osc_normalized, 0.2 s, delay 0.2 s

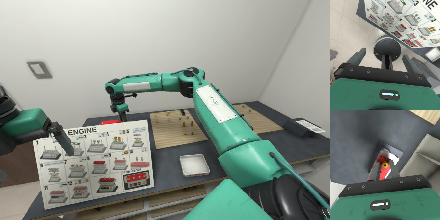R 704 -113 144, 0 0 -100, -98 -20 0, 29. L 411 124 317, 0 0 -100, 0 -100 0, 110. Base. Head -32 33. Camera 131 -47 557, 71 -45 -55, -53 -85 0

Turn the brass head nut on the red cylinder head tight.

[0.000, 0.000, 0.000, 0.001, 0.001, 0.643, 0.48, 0.000, 0.000, 0.000, 0.000, 0.000, 0.000, -1.00, 0.000, 0.000, 0.000, 0.000, 0.000]
